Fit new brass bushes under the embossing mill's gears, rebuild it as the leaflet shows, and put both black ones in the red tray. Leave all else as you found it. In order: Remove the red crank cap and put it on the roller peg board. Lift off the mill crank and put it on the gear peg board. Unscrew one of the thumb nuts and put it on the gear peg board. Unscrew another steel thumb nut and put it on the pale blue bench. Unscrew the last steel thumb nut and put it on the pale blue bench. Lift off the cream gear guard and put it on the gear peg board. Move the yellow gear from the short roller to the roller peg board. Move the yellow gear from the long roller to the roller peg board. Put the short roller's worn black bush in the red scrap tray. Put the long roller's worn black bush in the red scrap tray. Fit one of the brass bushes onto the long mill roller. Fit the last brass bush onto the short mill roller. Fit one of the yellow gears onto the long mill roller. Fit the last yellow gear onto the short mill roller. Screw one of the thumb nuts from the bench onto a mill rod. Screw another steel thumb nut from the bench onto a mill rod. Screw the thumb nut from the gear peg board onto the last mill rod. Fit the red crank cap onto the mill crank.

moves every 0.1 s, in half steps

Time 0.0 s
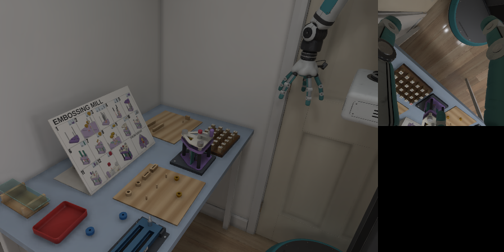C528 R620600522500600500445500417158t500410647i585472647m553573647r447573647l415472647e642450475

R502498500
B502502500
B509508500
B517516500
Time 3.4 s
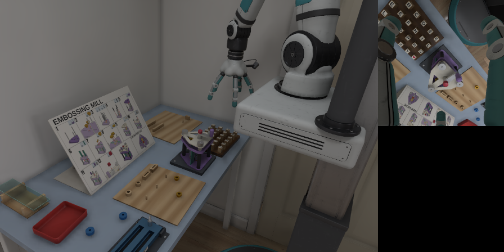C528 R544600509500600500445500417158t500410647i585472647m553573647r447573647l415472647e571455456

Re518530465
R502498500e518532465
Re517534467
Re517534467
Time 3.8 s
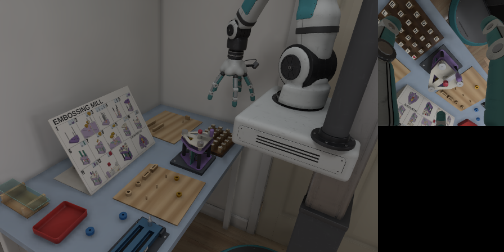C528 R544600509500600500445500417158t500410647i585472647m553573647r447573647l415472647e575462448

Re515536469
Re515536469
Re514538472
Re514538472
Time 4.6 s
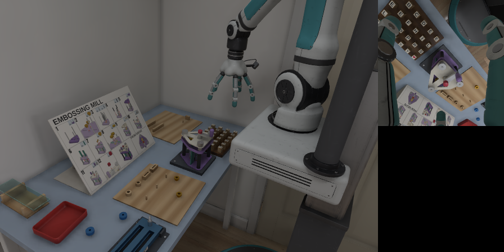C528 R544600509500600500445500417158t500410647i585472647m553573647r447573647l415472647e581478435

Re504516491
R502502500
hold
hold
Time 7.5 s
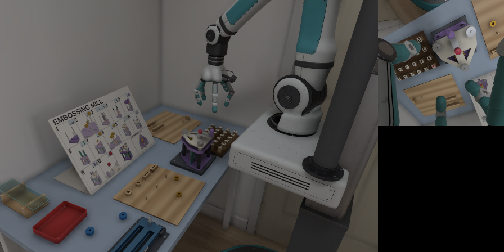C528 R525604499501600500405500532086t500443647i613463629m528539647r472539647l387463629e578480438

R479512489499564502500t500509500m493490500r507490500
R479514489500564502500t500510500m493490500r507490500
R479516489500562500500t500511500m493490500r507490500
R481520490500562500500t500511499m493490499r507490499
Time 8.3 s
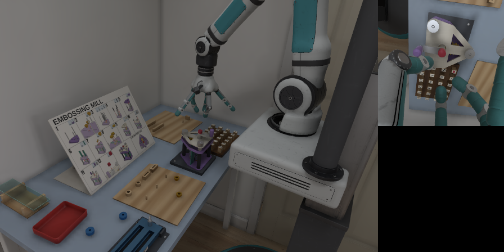C528 R516614495501600500477500597037t500471647i613463629m515520647r485521647l387463629e571481445

R491532496500558502500t500509496i498500501m494492496r506491496l502500501
R497530497500548502500t500501500i499500500m499500500r500499500l501500500
R500526498500536500500t500501501i500500499l499500499
R502518500500524500500t500507497i499500501m496495497r503496497l501500501
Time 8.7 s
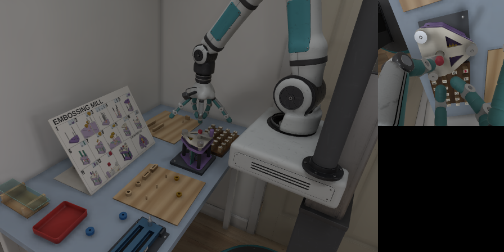C528 R515620494501600500510500599031t500475646i612464630m513519646r486518646l387463629e566482449

R502510500500514502500t500499501i501500499m501501501r499502501l499500499
R502504500500506502500t500501500i501500500m500499500r501500500
Rt500497502m503504502r498504502
hold
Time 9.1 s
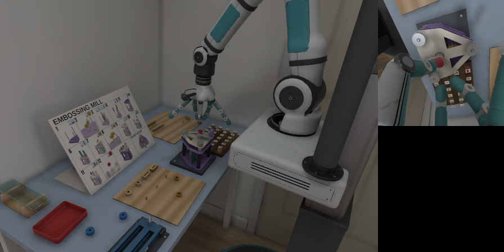C528 R515621494500600501514499599030t500476646i613463629m513518646r487518646l387464629e565482449

Rt500499501
hold
hold
R504498501
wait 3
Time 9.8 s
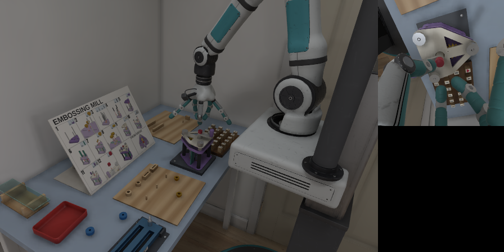C528 R515621494500600501514500599032t500475647i613464629m514520647r486520646l387464629e565482449

R504510499
R506526499500502500500
R508542498
R508548498t500502500m499498500r501499500
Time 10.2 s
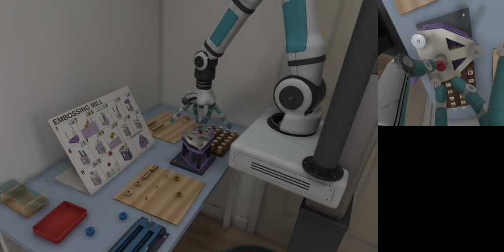C528 R516627494500600500515500599032t500475647i613464629m514520647r486520646l387464629e562483452

R504540499t500505500m497496500r502496500
R502526501t500505500m497496500
Rt500505500m497496500r503496500
R502502500t500505500m497495500r503496500
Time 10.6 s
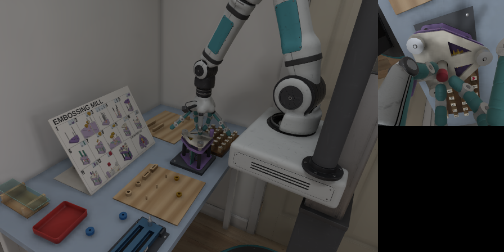C528 R516633494500600500515500599023t500481647i613464629m511516647r488516647l387464629e557485456

R502498500t500505500m497495500r503496500
Rt500505500m497495500r503496500
Rm499499499r503496500
Rt500500499r503496500
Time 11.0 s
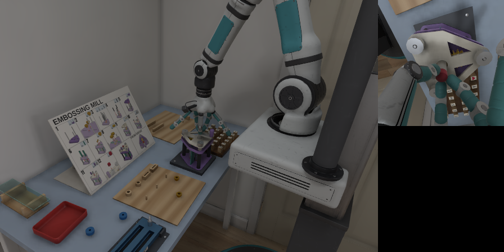C528 R516633494500600501515499599015t500485648i613464629m510513648r491512647l387464629e558485456

Rt500505497m496495497r502497498l500500501
Rt500512494i498501502m493490495r505493495l502500502
Rt500514493i494502505m492489494r506492494l506502505
R502496500i493502506r506492494l506502505
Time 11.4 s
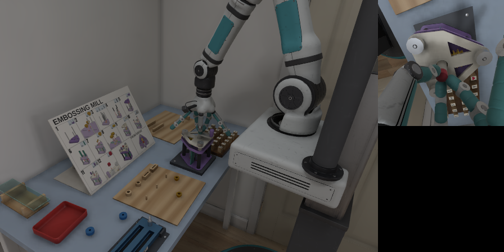C528 R516633494500600501515499599013t500486647i610464632m509513648r492511647l389464631e558485456

R502494500t500512493i494502505m493489493l506502505
R502492500i494502505l506502505
R502492500t500513492i494502505m492487492r507491493l506502505
R502492501t500515491i494502504m491486491r507490493l506502504
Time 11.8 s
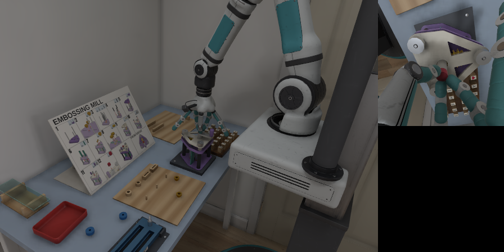C528 R516632494500600501515499599012t500486647i604466637m509513648r492511646l396466636e558485456

R502490501t500515491i497501502m490485490r507491493l506502504
R502492500t500510494m492491493r505494495l507502504
R502490500t500507496i497501501m493492494r504496497l507502504
R502490500t500505497i498501501m494495495l506502504
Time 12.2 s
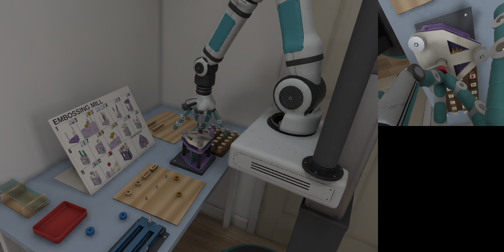C528 R516631494500600501515499599000t500495642i599468640m506506644r494505643l404469642e559484455

R502490500t500493505i514495489m500503503r498505504l483495487
Rt500496504m498501502r500502503l481494486
Rt500499504m497499502r501501503
Rt500503501m496496502r503498501
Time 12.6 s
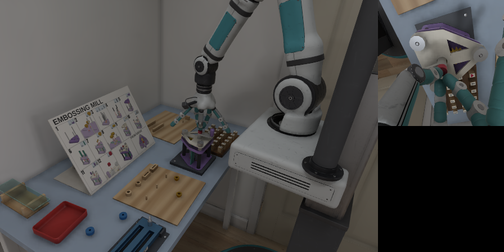C528 R516629494500600501515499599004t500491646i611464631m507508647r493508647l389464631e560484454

Rt500501500m496496502r501500500
Rt500494500m502504498r499504499
Rt500490500m506510499r497507499
Rt500488500m507512497r495509500
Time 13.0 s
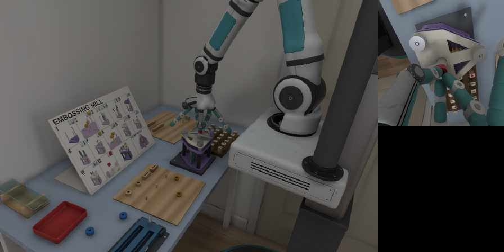C528 R516629494500600501515499599008t500487647i612463630m507508648r492510646l387464629e560484454

Rt500488500m507511499r494510501
Rt500492500r495507500
Rr497504500
hold
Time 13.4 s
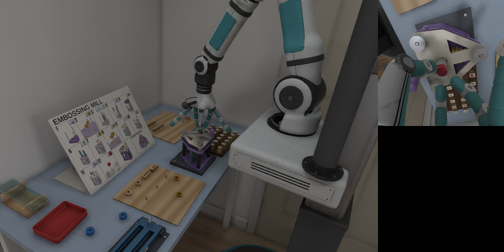C528 R516629494500600501515499599031t500476647i612463630m514519647r486519646l387464629e560484454

hold
hold
R500506502
R500516502t500502500m498498500r501499500
R500520502t500505500m496495500r503496500
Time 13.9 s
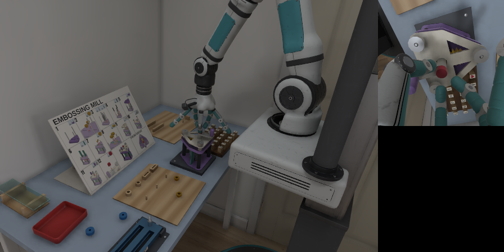C528 R516631494500600500515500599032t500476647i612463630m514519647r486520647l387464629e559485455

R502516501t500505500
R502510500t500505500m496495499r503496500
R502502500t500505500m496495499r503496500
Rt500505500m497495500r503496500
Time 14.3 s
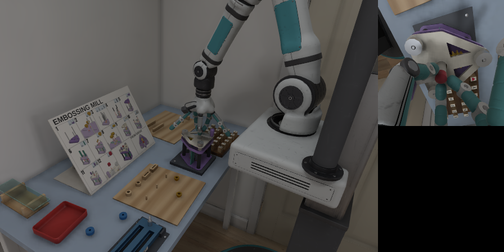C528 R516634494500600501515499599019t500482647i612463630m509513647r489515647l387464629e557486457

Rt500505500m497496500r503496500
Rt500500499m500500499r503495500
Rt500502499m498497498r501499499
Rt500508496i499500501m495493496r504495496l502501502
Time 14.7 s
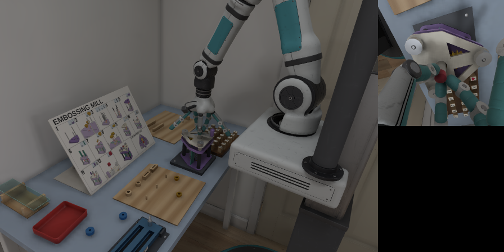C528 R516634494500600501515499599015t500483647i612463630m509512647r491512648l387464629e557486457

Rt500514493i496502504m493490494r506492494l505502505
Ri493503506m493490494r506492494l506502505
Ri493503506l506502505
R502496500i494502505l506502505
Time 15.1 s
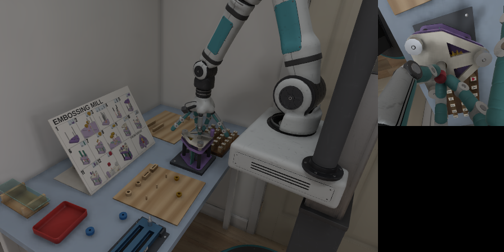C528 R516634494500600501515499599012t500485647i606466635m508511647r491512646l393466634e557486457

R502494500i494502505l506502505
R502492500i494502504l506502504
R502490501t500513492i496501503m493489493r507491494l506502504
R502490501t500515491m492488492r508489493l506502504
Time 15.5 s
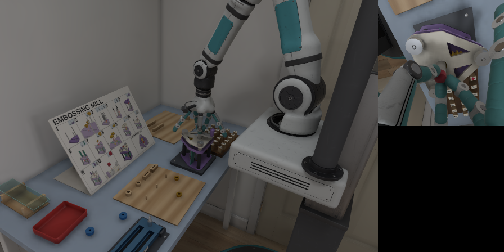C528 R516633494500600500515500599012t500485647i600468640m508511647r492512646l400468640e557485456

R502488500t500516490i497500501m491487491r508488492l507502504
R504490499t500511494i499500500m493490494r506491495
R504492499i499500500
R502492500i496501502l504501502
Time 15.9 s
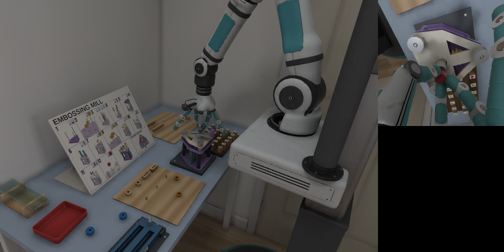C528 R516631494500600501515499599012t500486646i598468641m508511647r491512647l407470643e559485455

R502492500i495502503
R502494501
R502496501i496502502l502501501
hold
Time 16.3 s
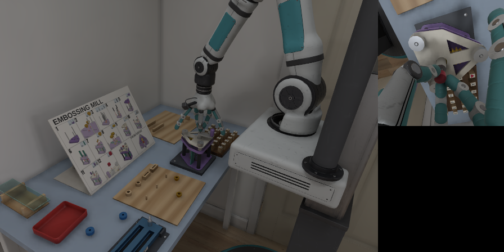C528 R516630494500600501515499599012t500485647i592470644m508511647r491512647l410471645e560484454

hold
R501486498498504500500i497501501r506491494
R498476492498508500500
R493478471500514500500
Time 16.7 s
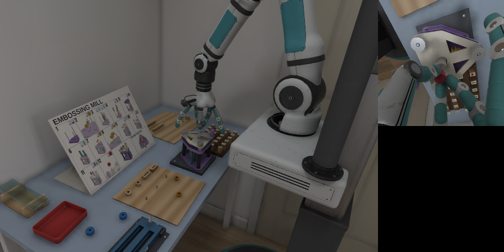C528 R515627493500600500519500598012t500485647i589471645m508511647r491512647l410471645e561483453

R485486448500520500500
R475500426500532500500
R471514410500544500500t500513493m493489493
R471530408500550500500t500515492m492487492r508489493
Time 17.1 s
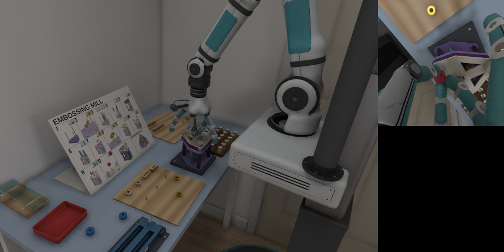C528 R510627478500600501541499591012t500485647i589472645m508511647r491512647l410471645e561482447

R473544416498552500500t500516490m491486490r509488491
R476560430499552502500
R481572441499552502500m491487491
R486584454498552500500r508488492
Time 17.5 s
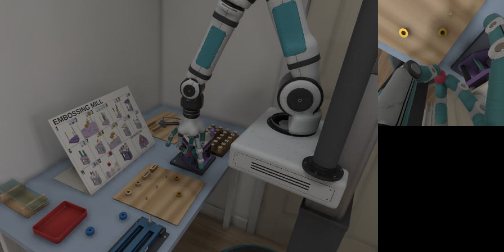C528 R504642461501600501576499565012t500485646i589472645m508511647r492511646l410471645e548487447

R489594466498550500500
R494600477499546502500
R499596486500538502500
R500574494500526502500
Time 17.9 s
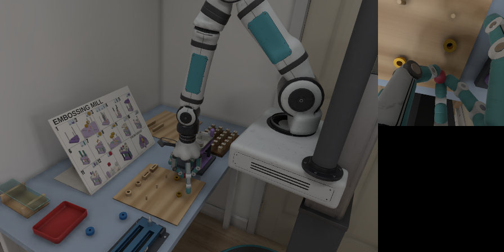C528 R502663456501600500592499538012t500485646i589472645m508511647r492511646l410471645e526500450

R502552500500514502500
R502530501
R504516499t500512493m494490493r506491494
R502506500t500504498m498497498r502497498
